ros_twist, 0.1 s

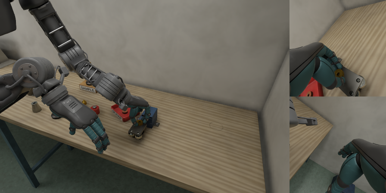R 458 -22 200, 0 0 -100, 100 0 0, 96, tips 15 -12 123, 21 106 124, 4 106 125, -13 107 122. L 507 219 80, 1 0 -100, -51 -86 0, 22, tips 16 -28 124, 23 -64 125, 7 -66 124, -10 -40 65. Base. Camera 763 -308 597, -34 76 -56, 92 40 -1

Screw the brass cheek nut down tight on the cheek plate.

right_twist: {linear: {x: 0.000, y: 0.000, z: 0.000}, angular: {x: 0.00, y: 0.00, z: 0.00}}
right_gripper: {position: 0.096}
right_thumb: {thumb_x: 0.000, thumb_y: 0.000, thumb_z: 0.000}
right_index: {index_x: 0.000, index_y: 0.000, index_z: 0.000}
right_middle: {middle_x: 0.000, middle_y: 0.000, middle_z: 0.000}
right_ring: {ring_x: 0.000, ring_y: 0.000, ring_z: 0.000}
left_twist: {linear: {x: -0.006, y: -0.001, z: -0.001}, angular: {x: 0.05, y: -0.01, z: -2.24}}
left_gripper: {position: 0.004}
left_thumb: {thumb_x: 0.004, thumb_y: -0.016, thumb_z: -0.001}
left_index: {index_x: 0.000, index_y: 0.000, index_z: 0.000}
left_middle: {middle_x: 0.000, middle_y: 0.011, middle_z: -0.001}
left_ring: {ring_x: 0.000, ring_y: 0.000, ring_z: -0.016}
cmd_vel: {linear: {x: 0.000, y: 0.000}, angular: {z: 0.00}}
